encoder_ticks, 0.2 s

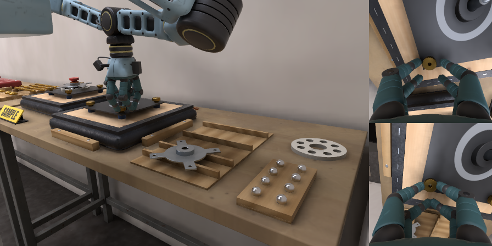R joints 48 45 -79 134 56 -96 69, 289 -111 84, 0 0 -100, 97 26 0, 17, tips 18 -17 130, 19 17 130, -19 5 126, -19 -5 126. L joints 89 26 -111 101 -95 69 -117, 430 68 84, 0 0 -100, -98 21 0, 34, tips 18 25 131, 19 -25 131, -19 -24 131, -19 24 131. Torso joints 739. Base. Camera -182 -669 255, 76 58 -30, 60 -80 -3
2600,2562,1151,3576,2683,958,2839,17,18,-17,130,19,17,130,-19,5,126,-19,-5,126,3066,2349,785,3194,967,2837,720,34,18,25,131,19,-25,131,-19,-24,131,-19,24,131,739,0,0,2048

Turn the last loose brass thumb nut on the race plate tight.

2596,2563,1155,3579,2681,956,2861,3,19,8,117,19,-20,108,-19,-17,111,-19,17,112,3066,2349,785,3194,967,2837,720,34,19,25,131,19,-25,131,-19,-24,131,-19,24,131,740,0,0,2048
